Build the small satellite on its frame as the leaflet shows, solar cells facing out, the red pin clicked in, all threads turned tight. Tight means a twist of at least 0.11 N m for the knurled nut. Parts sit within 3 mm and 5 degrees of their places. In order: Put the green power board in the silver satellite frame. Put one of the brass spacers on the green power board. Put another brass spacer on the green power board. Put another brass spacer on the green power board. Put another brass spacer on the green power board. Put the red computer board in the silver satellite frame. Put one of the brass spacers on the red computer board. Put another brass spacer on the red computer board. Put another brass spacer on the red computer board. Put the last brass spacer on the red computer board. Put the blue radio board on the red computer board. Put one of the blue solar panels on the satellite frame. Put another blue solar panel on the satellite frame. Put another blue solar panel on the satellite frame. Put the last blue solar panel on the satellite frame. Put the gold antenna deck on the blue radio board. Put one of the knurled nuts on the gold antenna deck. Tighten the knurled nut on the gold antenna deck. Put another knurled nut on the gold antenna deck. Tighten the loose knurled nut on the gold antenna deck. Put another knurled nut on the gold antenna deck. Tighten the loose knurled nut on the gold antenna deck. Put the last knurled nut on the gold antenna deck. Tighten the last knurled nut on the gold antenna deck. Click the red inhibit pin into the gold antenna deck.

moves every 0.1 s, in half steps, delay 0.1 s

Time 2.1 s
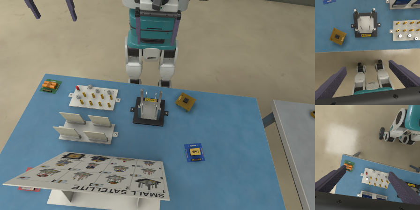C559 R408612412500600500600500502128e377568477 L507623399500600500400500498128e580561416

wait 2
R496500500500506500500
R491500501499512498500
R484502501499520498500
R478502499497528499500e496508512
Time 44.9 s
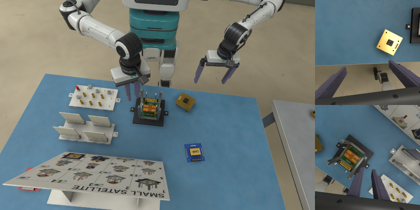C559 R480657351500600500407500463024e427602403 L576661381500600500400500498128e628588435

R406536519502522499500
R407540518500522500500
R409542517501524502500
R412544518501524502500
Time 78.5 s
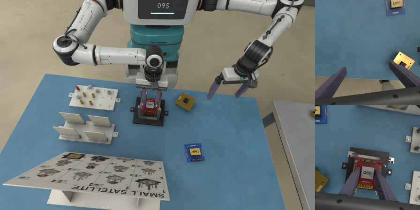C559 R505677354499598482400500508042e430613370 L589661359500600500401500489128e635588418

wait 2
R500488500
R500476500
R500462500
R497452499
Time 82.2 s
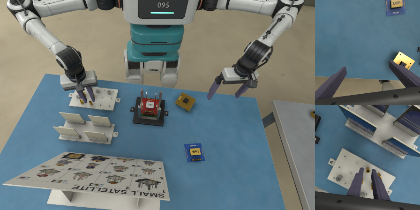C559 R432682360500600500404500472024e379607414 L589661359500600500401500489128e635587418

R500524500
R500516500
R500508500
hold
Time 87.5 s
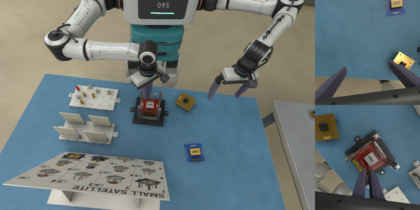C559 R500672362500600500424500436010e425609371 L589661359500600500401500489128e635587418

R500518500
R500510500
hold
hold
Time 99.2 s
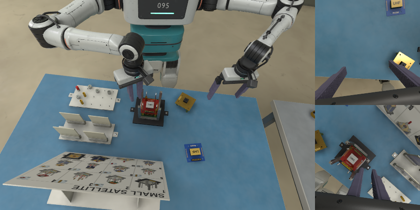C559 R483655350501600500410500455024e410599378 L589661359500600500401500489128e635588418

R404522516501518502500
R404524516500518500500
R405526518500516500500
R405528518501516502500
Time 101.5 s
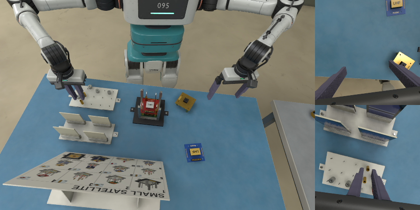C559 R421678361500600500400500498024e376604422 L589661359500600500401500489128e635588418

R500526500
R499532498
R499530498
R500522500
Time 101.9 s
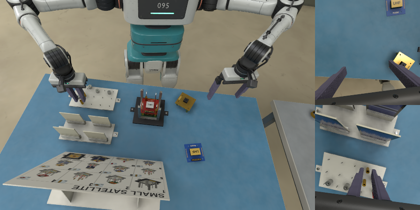C559 R421684361500600500400500498024e377605421 L589661359500600500401500489128e635588418

R500516500
R500508500
hold
hold
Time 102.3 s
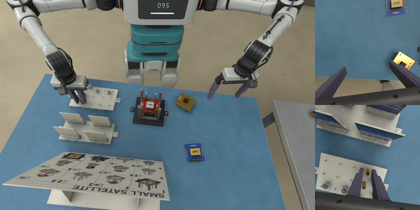C559 R421686361500600500400500498024e377606421 L589661359500600500401500489128e635588418

R500500500500500500476
hold
hold
hold
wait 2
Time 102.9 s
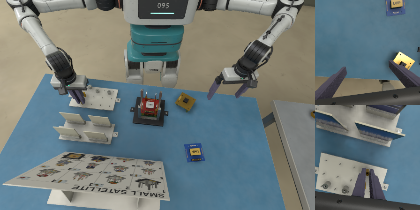C559 R421686361500600500400500498011e377606421 L589661359500600500401500489128e635588418

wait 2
R500486500
R503470501500502500500
R519458497500512500500
R542452492502522499500e509490469
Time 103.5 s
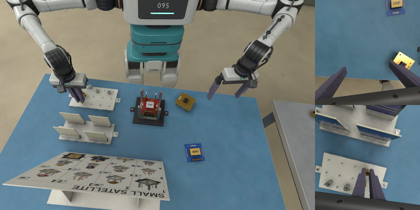C559 R422681361500600499400500502011e377605420 L589661359500600500401500489128e635588418

R565450487503528501500
R580452485501528502500
R588458482500528500500
R590458481499528498500
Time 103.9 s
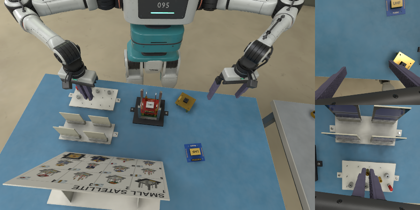C559 R439670357500600500403500522011e382604407 L589661359500600500401500489128e635587418

R591462483500528500500
R594464483500526500500
R594464483500526500500e559484429 Le500502500
R593466482499526498500e563482434
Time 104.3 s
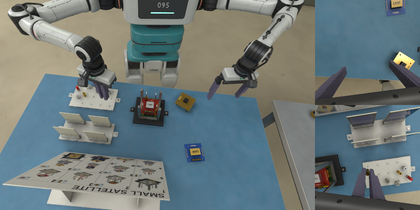C559 R459662354499600500409499542011e394602391 L589661359500600500401500489128e635587418

R593468482499528498500e568482438 Le500500500
R593470482500528500500
R594472481500528500500
R595474482499528498500
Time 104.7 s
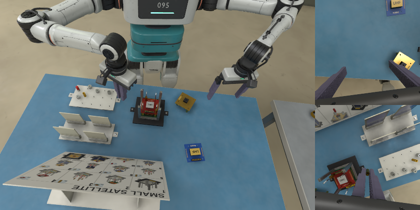C559 R479655349499600500420499560011e411598377 L589661359500600500401500489128e635587418

R587480485499530498500
R576488485499530498500
R550498490499522498500
R525504494499514498500
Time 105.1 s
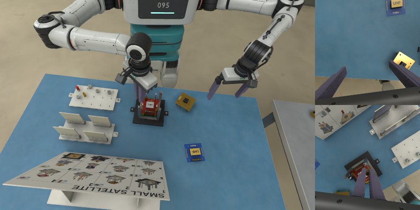C559 R495652347500600500433500575011e425596371 L589661359500600500401500489128e635587418

R508504497
R500502500500502500500
hold
hold
R500500500
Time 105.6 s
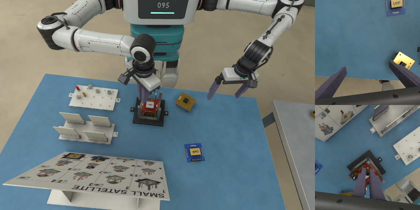C559 R496653346500600500436500577011e426597371 L589661359500600500401500489128e635587418

hold
R500506500
R497514499
R497520499
R500522500
R500528500
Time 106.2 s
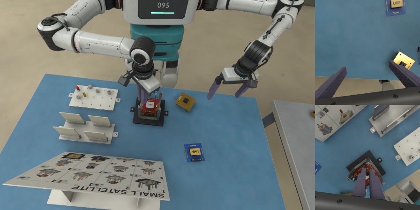C559 R496656346500600500436500577011e425598371 L589661359500600500401500489128e635587418

R500538500
R500546500
R500550500
R500546500
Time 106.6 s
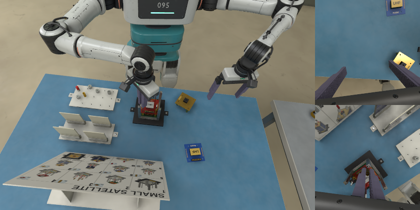C559 R496665346500600500436500577011e425603371 L589661359500600500401500489128e635587418

R500538500
R500532500
R500524500
R500514500
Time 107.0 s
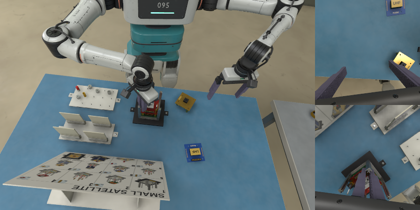C559 R496673346500600500436500577011e425607371 L589661359500600500401500489128e635587418

R500504500
hold
hold
R500500500500500500510
R500500500500500500505
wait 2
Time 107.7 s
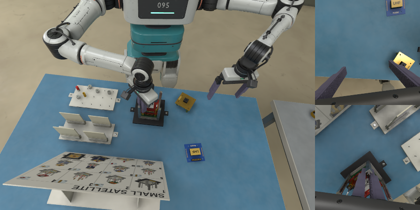C559 R496674346500600500436500577011e425607371 L589661359500600500401500489128e635587418

hold
hold
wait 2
R500490500
R500476500
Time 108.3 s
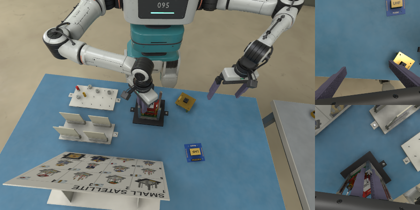C559 R496673346500600500436500577016e425607371 L589661359500600500401500489128e635587418

R500460500
R500448500
R500440500
R496442500
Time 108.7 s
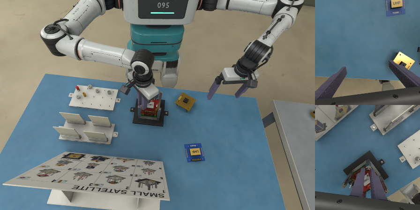C559 R496663346500600500436500577016e425602371 L589661359500600500401500489128e635587418

R473458510500502500500
R443478519500504500508
R418496528500506500500e425492535
R403510533500506500500
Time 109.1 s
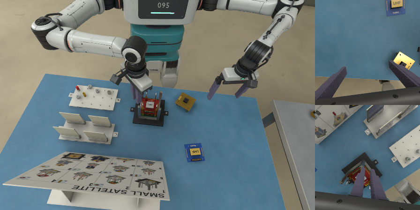C559 R485657350500600499438501578016e414599375 L589661359500600500401500489128e635588418

R398518536503506501500
R399522535503506501500
R399526535
R399526535501504502500
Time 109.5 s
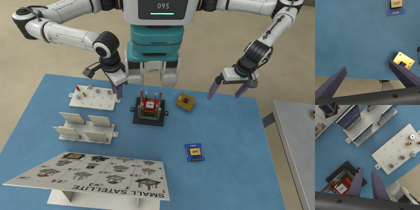C559 R463662358501600500441501581024e395602390 L589661359500600500401500489128e636588418

R399528535501506502500
R401532534501506502500
R403534533500504500500
R403534533500504500500
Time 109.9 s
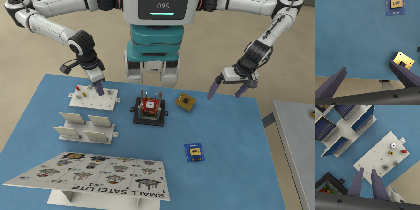C559 R441668365501600500444501583024e381604411 L589661359500600500401500489128e636588418

R407536533501506502500
R415538530501506502500
R437534521501504502500
R463526512500504500500
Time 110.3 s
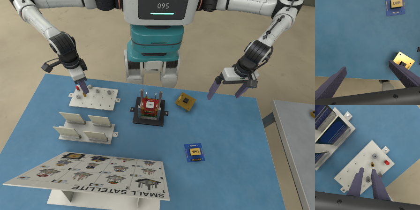C559 R423676372500600500447500585024e374603429 L589661359500600500401500489128e635588418

R484516505
hold
hold
hold
R500512500
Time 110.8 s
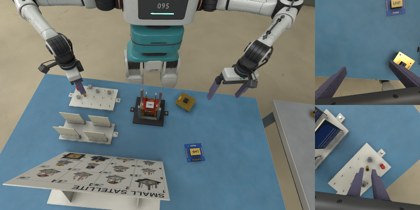C559 R421678372501600500448500586024e374603431 L589661359500600500401500489128e635588418

R500524500
R500530500501500502500
R499528498
R500522500
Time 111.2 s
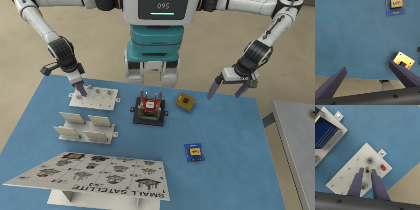C559 R421683372500600500448500586024e374604429 L589661359500600500401500489128e635588418

R500516500
R500508500
hold
hold
